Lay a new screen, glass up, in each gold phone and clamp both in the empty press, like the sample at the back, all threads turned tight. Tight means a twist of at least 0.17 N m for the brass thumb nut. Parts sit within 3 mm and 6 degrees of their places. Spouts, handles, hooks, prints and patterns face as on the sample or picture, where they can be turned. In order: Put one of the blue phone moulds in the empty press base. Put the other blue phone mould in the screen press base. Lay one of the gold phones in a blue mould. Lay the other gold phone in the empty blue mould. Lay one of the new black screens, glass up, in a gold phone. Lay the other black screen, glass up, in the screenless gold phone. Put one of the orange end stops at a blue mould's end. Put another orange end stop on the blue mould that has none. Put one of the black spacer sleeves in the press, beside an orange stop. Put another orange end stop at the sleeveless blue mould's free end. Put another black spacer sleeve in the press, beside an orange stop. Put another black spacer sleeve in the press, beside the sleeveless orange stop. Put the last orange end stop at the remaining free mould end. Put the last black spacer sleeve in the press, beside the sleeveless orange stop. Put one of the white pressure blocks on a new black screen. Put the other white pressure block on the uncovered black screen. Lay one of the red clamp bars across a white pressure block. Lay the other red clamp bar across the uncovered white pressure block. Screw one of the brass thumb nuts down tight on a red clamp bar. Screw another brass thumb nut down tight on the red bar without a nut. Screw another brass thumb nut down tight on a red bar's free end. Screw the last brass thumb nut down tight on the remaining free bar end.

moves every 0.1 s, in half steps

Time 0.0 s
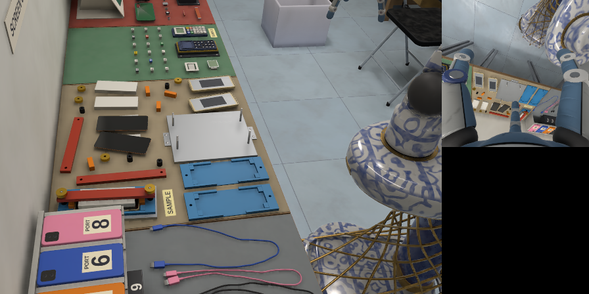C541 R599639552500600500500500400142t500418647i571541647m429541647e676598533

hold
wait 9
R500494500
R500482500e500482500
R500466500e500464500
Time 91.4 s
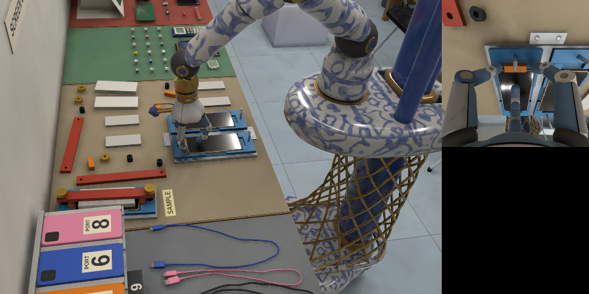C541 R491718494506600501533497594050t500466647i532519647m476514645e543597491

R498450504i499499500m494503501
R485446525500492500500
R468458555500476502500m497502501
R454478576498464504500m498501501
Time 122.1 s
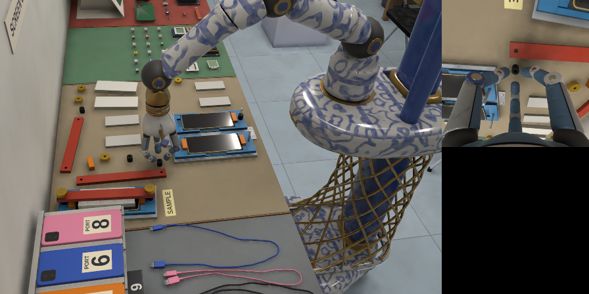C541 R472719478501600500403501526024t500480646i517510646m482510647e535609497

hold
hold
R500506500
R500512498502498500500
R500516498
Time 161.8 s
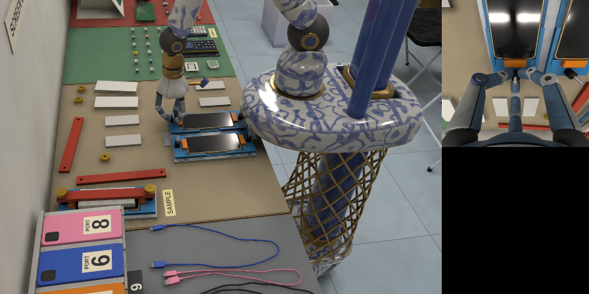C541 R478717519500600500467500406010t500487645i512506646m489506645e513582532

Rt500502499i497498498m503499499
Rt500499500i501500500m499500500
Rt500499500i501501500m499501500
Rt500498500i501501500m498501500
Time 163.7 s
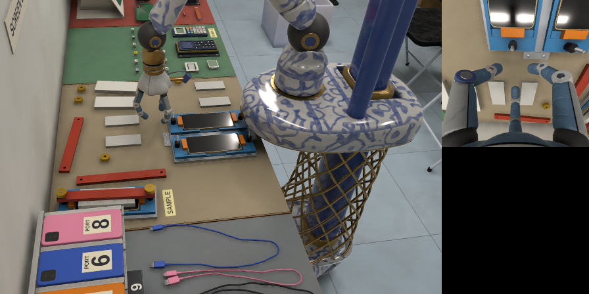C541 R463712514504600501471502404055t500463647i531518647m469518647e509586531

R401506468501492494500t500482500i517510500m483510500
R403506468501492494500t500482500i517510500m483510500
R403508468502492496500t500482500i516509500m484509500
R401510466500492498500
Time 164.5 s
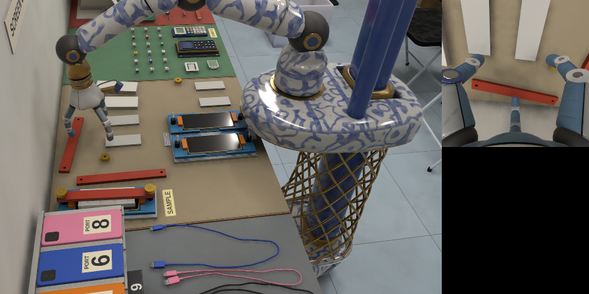C541 R424716500512599503480506402114t500435647i556532647m444532647e487623521

R471520491
R486512497
hold
R498500500
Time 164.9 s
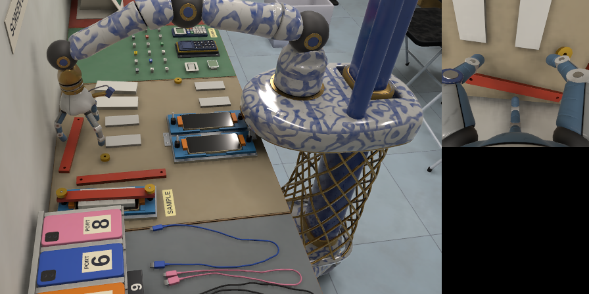C541 R418719498511599503480506402114t500435647i556532647m444532647e485631520

R500500500
hold
hold
R498500500
R496500500
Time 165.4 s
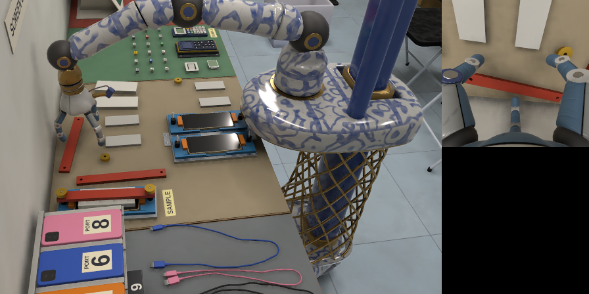C541 R418719498510599503480505402114t500435647i556532647m444532647e485631520

R496508500
R498516500
R500516500
R502510500
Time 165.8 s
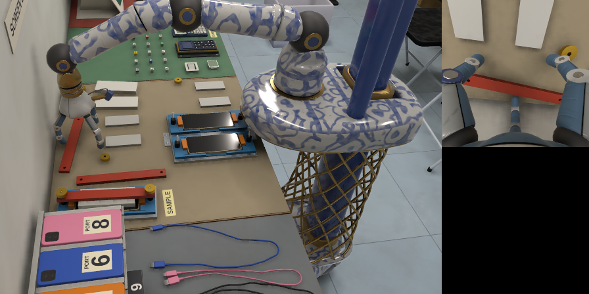C541 R417722498511599503480505402114t500435647i556532647m444532647e485633519

R508506501
R516502502
R522498502
R522498502
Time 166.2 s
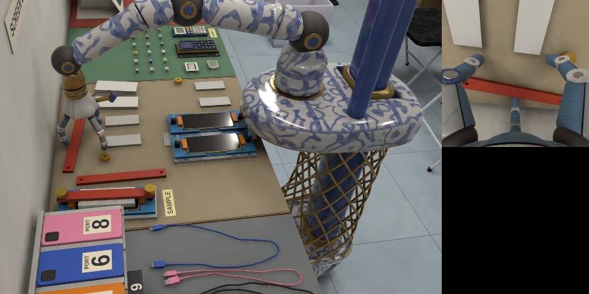C541 R421723498510599503480505402115t500435647i556532647m443533647e485629520

R522500502
R522500500
R522498500
R522498502
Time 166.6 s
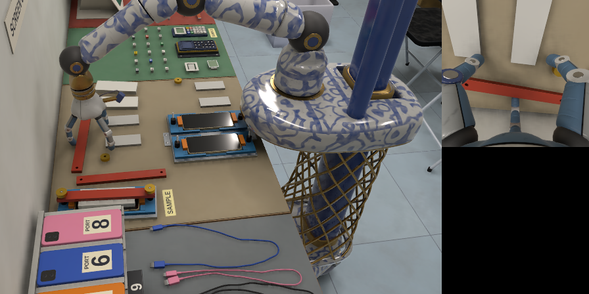C541 R425723499510599503480505402115t500435647i556532647m443533647e487623521

R522500502
R520500502
R510498501
R500496500
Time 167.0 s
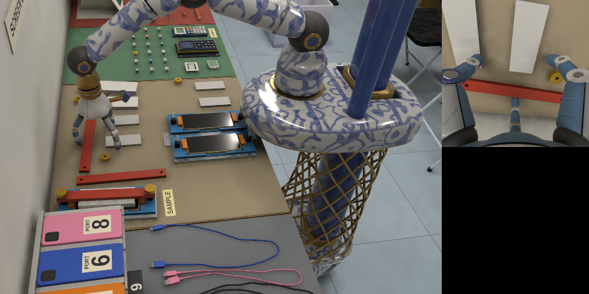C541 R429723499510599503480505402115t500435647i556532647m443533647e488619522

R498490500
R500482500
R500478500
R500480500
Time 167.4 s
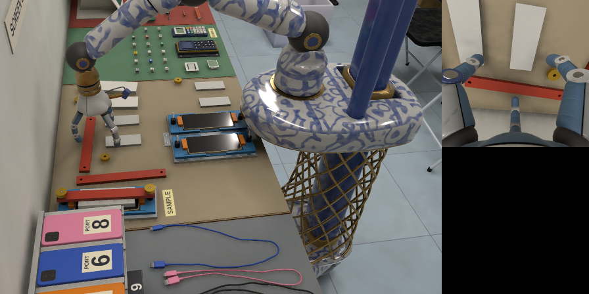C541 R429719499510599503480505402115t500435647i556532647m443533647e489617522

R500488500
R500494500
hold
hold
hold
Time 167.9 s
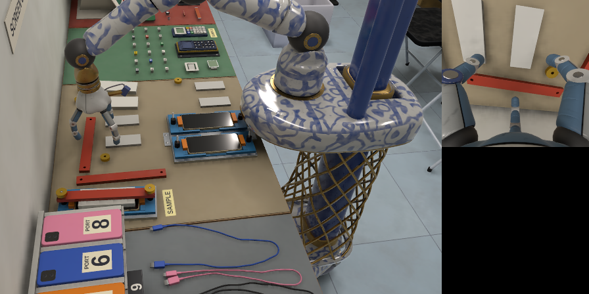C541 R429718499510599503480505402115t500435647i556532647m443533647e489616522

R511500487500488500500
R527500473498474502500
R543498456496456504500
R556498443494442503500
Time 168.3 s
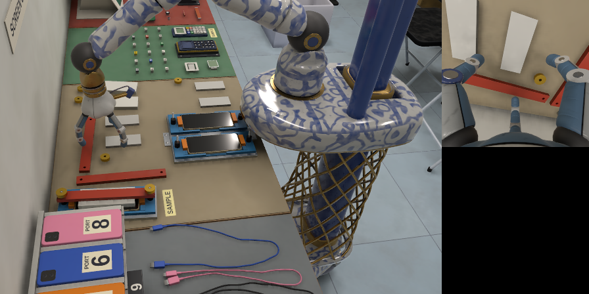C541 R434718493508600503499504400115t500434647i556532647m443533647e491612521

R563498436494436503500
R565498432493434505500
R567500432495434506500
R560506440495440506500
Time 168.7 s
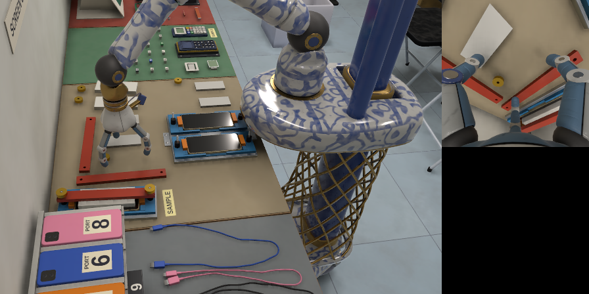C541 R449718479503600502547500412115t500434647i556532647m443533647e496604518

R542514458496456504500
R522516478498476502500
R509512489498490502500
hold
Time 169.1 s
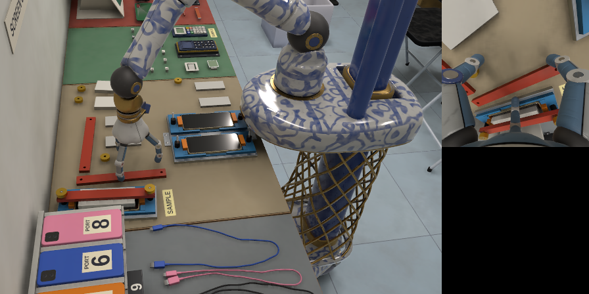C541 R455721473500600500566500425115t500434647i556532647m443533647e497603516

R500500500500500500500
hold
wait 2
R500500502
R500508502
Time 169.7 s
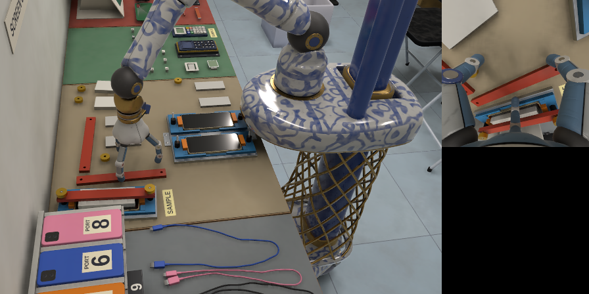C541 R455721473500600500566500425115t500434647i556532647m443533647e497603516

R500516500
R500516500
R502512502
R501506506
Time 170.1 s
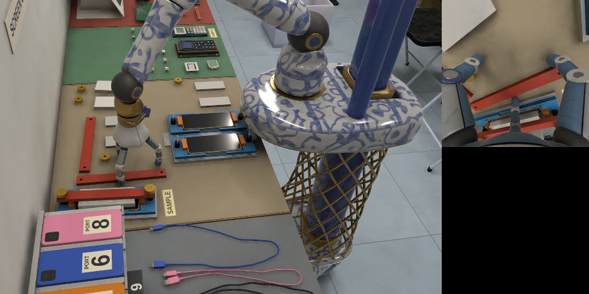C541 R455724473500600500566500425115t500434647i556532647m443533647e496605515

R499502510
R497500512
R497498512
hold
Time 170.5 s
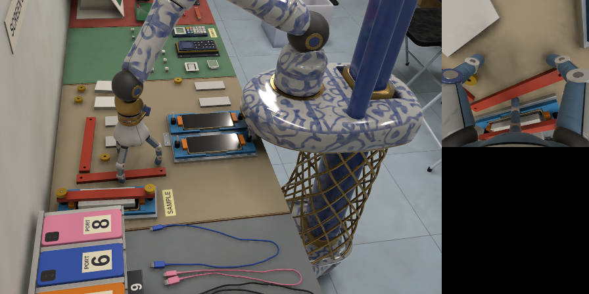C541 R454724475500600500566500425115t500434647i556532647m443533647e496604516

R500496500
R500490496
R500482498
R500480500
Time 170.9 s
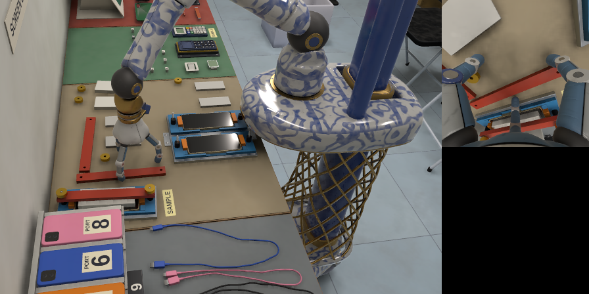C541 R454722475500600500566500425115t500434647i556532647m443533647e497603517

R500480500
R500486500
hold
hold
hold
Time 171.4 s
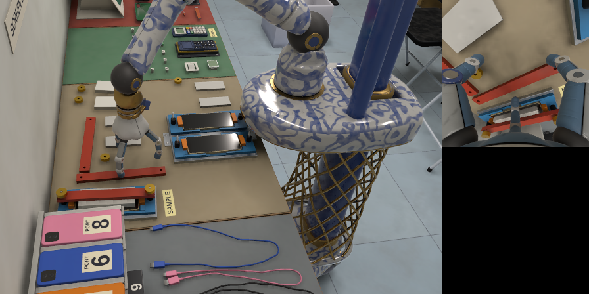C541 R454719475500600500566500425115t500434647i556532647m443533647e498601517

R497498514500504500500
R491498531500508500500t500505500i497499500m502499500
R482496555500514500500t500510500i492496500m507496500
R474494574500520498500t500513500i489494500m510494500
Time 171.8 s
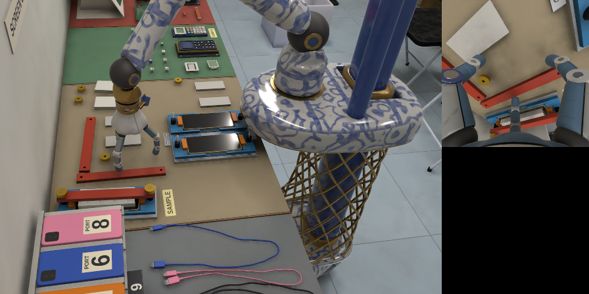C541 R452719482500600500561500421108t500439647i554531646m445532647e498601521

R469494587500524500500i491494500m510494500
R468494593500526500500i496497500m504498500
R468492597500526500500t500502500i497498500m504498500
R468494597502526500500t500497500i492495500m508496500
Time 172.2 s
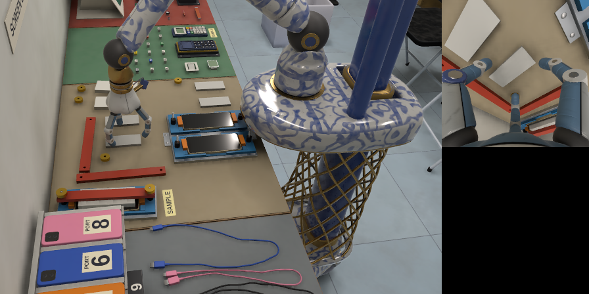C541 R445718502501600500545500411090t500448647i546526646m453527647e497600532

R468494595502526500500t500495500i499499500m502499500
R468494593500526500500t500501500
R468494595500526500500i503502500
R468494595500526500500
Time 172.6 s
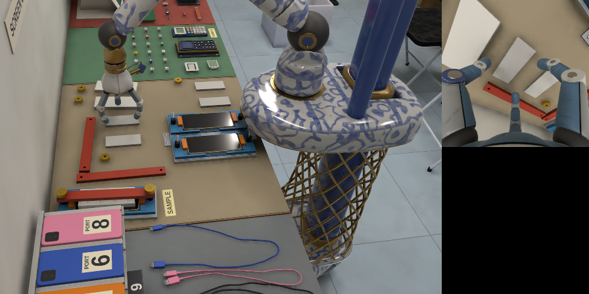C541 R437716523501600500526500403087t500447647i544525647m456525647e497601541

R471498590500524500500
R474502580502522500500
R482510555502514500500
R491516525500506502500
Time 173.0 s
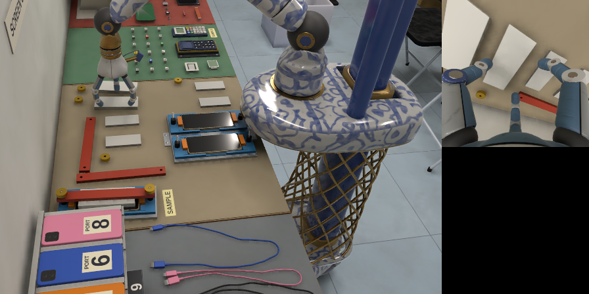C541 R432717539501600500511500401086t500448647i544525647m456526647e496606549

R495510510500504502500
R498504504
hold
hold
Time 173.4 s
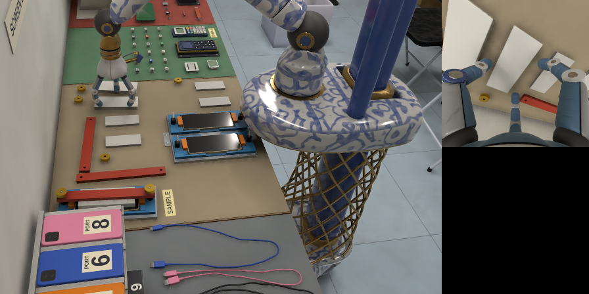C541 R431719541501600500509500400086t500448647i544525647m456526647e495607549

hold
R502504498
R502512498502498500500
R500518500
R500522500
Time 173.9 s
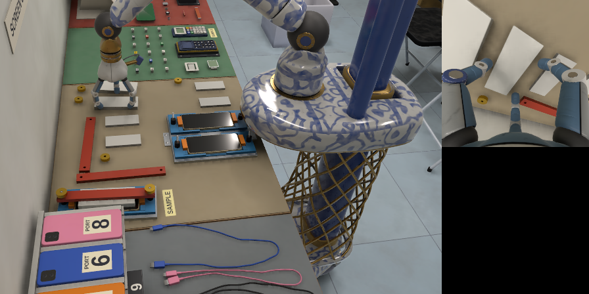C541 R431721540501600501510501400086t500448647i544525647m456526647e494608549

R500520500
R500516500
hold
hold
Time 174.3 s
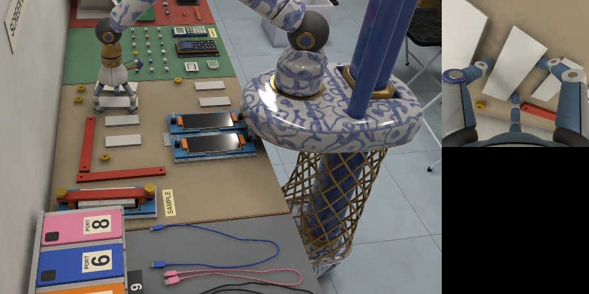C541 R431725541500600501510501400086t500448647i544525647m456526647e493610549

Rt500503500i497499500m502498500
Rt500508500i493496500m507496500
Rt500501500i498499500m501499500
Rt500505499i494496499m506496499
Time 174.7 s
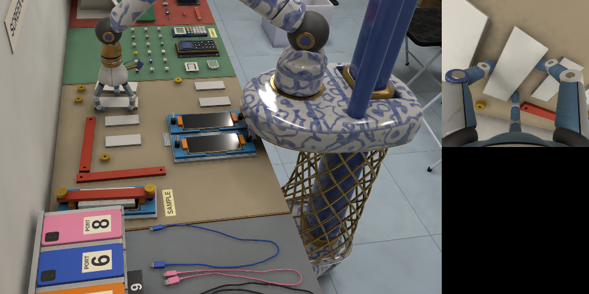C541 R431725541500600501510501400078t500452647i540523647m459523647e493610549

Rt500508498i490494498m510494498
Rt500511498i487493498m513493498
Ri490494499
Rt500512499i491492499m508493499
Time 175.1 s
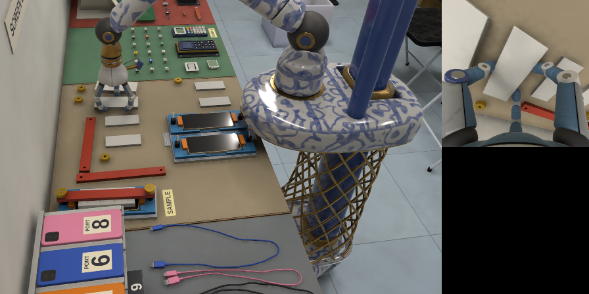C541 R431725541500600501510501401066t500454646i532521646m467522646e493610549

Ri495493499m505492499
Ri496492499
hold
Ri496491498m504491498
R502490500
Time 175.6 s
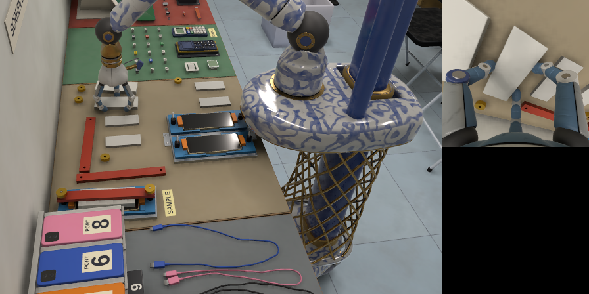C541 R431724541501600501510501401066t500454647i532521646m467521646e493610549

R508478499
R527474495i497492499m503491499
R547472491498498500500
R568472487498496500500
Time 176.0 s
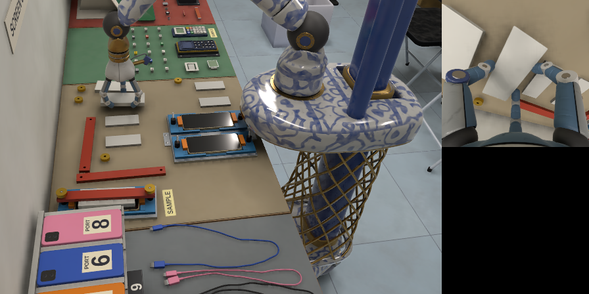C541 R438719539500600500511500401066t500454647i532520646m467520646e498603549

R586470483500496498500i498491499m502492499
R597470480500496498500
R599472480500496498500
R599474480498496498500
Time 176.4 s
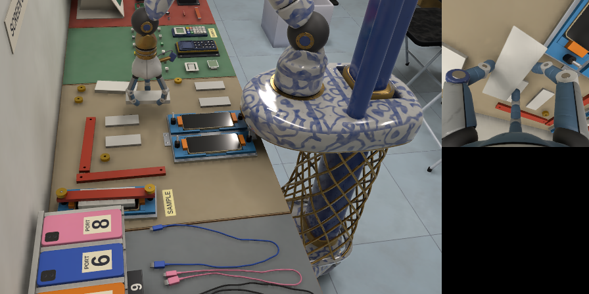C541 R460712535500600500514500401066t500454647i533520646m467520646e509588547

R597474480498496498500
R597474480498496498500
R599474480500496498500
R595478479500496498500
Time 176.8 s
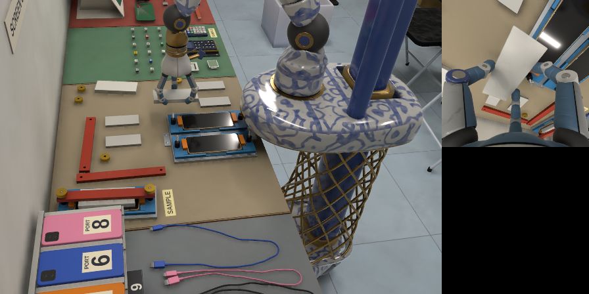C541 R479707532500600500517500401066t500454647i533520646m467520646e523577543

R584484482498496498500
R557498490
R531510493500498498500
R511510495500498498500
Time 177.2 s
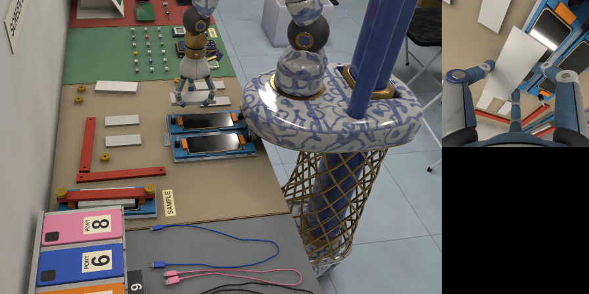C541 R492707529500600500519500402066t500454647i533520646m467520646e530572541

hold
R502500500
hold
hold
hold
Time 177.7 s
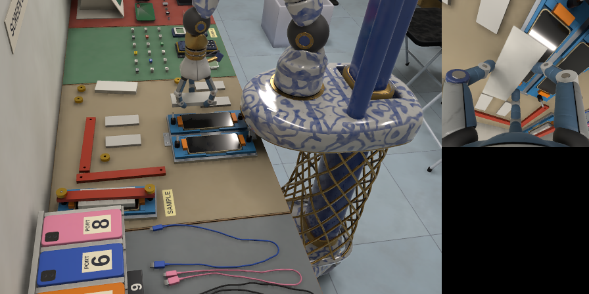C541 R492707529501600499519499402066t500454647i533520646m467520646e529573541

B495505500
B488512500
B482518500
B479521500
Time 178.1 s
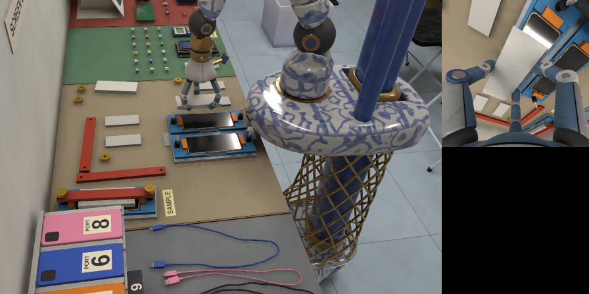C541 R498707525501600499519499402066t500454647i533520646m467520646e535573537

B482518500
B489511500
hold
hold
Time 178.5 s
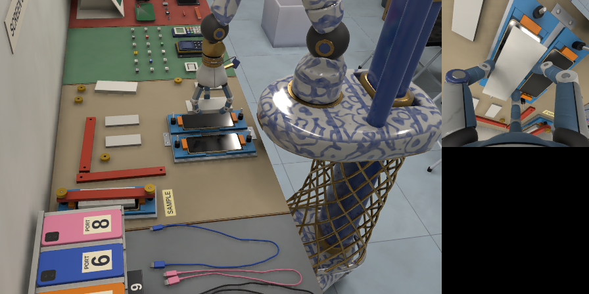C541 R504707521501600499519499402066t500454647i533520646m467520646e541573533

hold
hold
R500516500
R500536500502500500500
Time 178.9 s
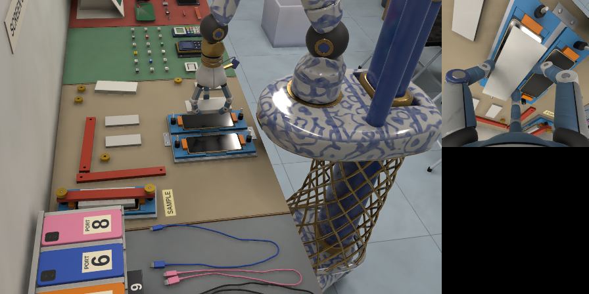C541 R504708521501600499519499402066t500454647i533520646m467520646e539573533

R500542498
R500538498502500500500
R500528500
R500518500
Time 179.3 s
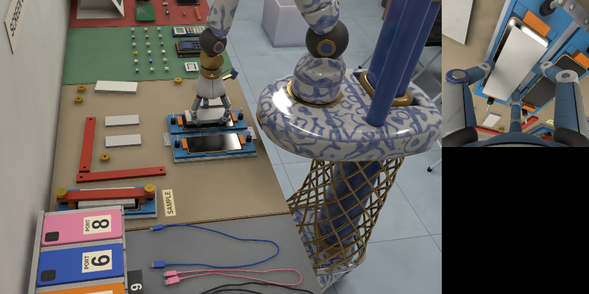C541 R504717521501600501519500402066t500454647i533520646m467520646e531578531

R500510500
R500506500t500509498i498495499m502495499
R500504500t500503500i500498500m500498500
Rt500499500i501500500m499500500
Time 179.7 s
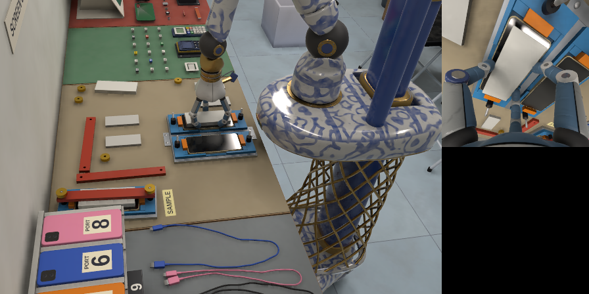C541 R504719521501600501519501402067t500453647i533520646m467520646e529579530

Rt500499500i501501500m499501500
Rt500499500i502501500m498501500
Rt500498500i503501500m497501500
Rt500495500i508503500m492503500
Rt500492499i511505500m489505500
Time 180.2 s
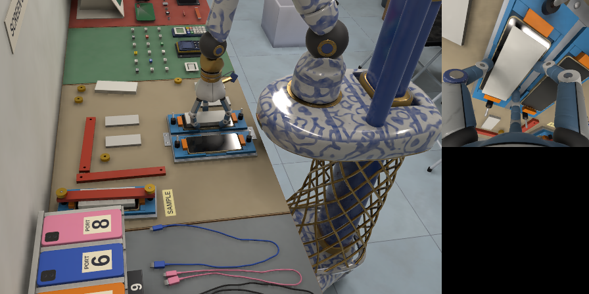C541 R504719521501600501519501402077t500448647i538523646m462523646e529579530

Rt500495499
Rt500499500
Rt500502500i503501500
hold
hold
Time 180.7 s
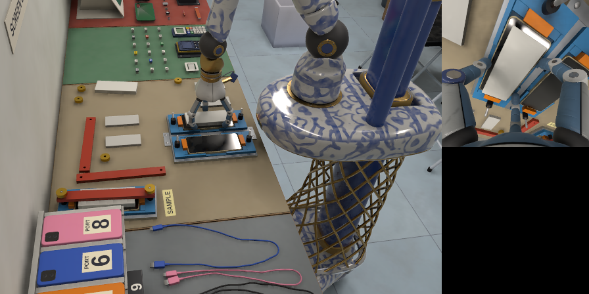C541 R504719521501600501519501402090t500446646i545526646m455527646e529579530

R500488500t500501500
R498474502t500502500i499499500m501499500
R491458505t500505500i494497500m505496500
R479452512500502500500t500502500i499499500m501499500
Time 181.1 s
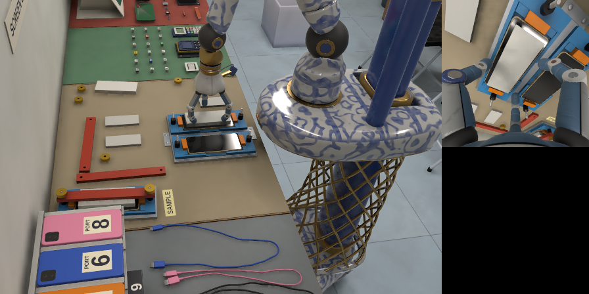C541 R502712522500600501519501402084t500449646i543525646m457525646e534576532

R449462529500504500500
R419480544500504500500
R406496553500506500500
R406506553500506500500
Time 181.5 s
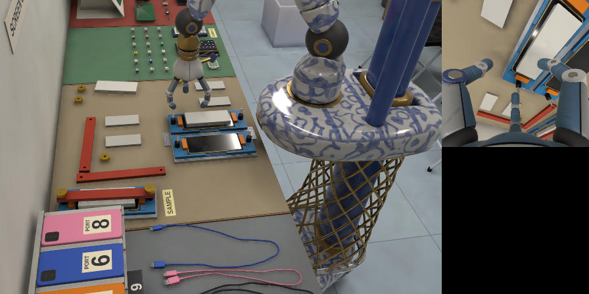C541 R487708530501600501515501401085t500449646i544525646m456525646e533578539

R406510553500506500500
R404512555500506502500
R404512553500506502500
R406510553502506502500
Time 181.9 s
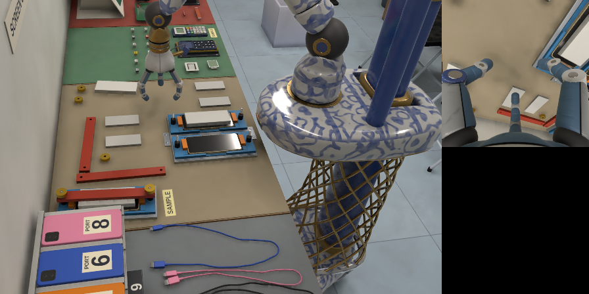C541 R464711542502600500510500401085t500449646i544525646m456525646e522589546

R404510553502506502500
R404512553502506502500
R404512555502506502500
R406512553502506502500
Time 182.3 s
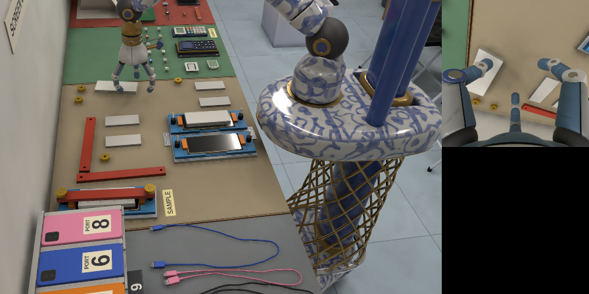C541 R442713554502600500506500400085t500449646i544525646m456525646e512604551

R411514549500506502500
R417518544500506502500
R443522528502504502500
R471524513
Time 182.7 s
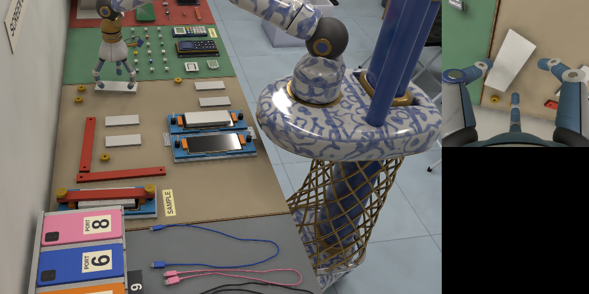C541 R428717561502600500503500400085t500449646i544525646m456525646e503624552

R487514505
R496506502
hold
R500500500500502502500
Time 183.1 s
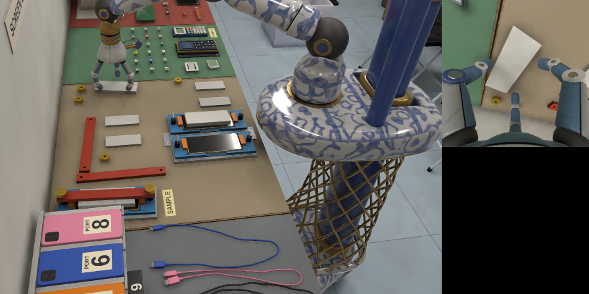C541 R427719562501600500502500400085t500449646i544525646m456525646e502627552

hold
hold
R498504500
R498510500
